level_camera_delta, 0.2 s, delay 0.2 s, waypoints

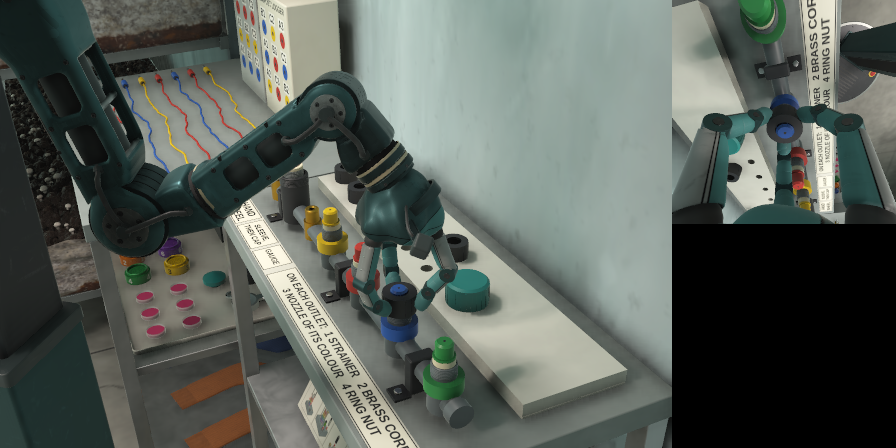R 50 512 742, 0 100 0, -94 0 33, 34, tips 0 -24 151, 22 13 151, -22 13 151. Base. Camera 1468, -2 48 87, 100 5 0

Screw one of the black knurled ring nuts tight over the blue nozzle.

R496504502500502500486t500523489i472484484m529483482 B501500500
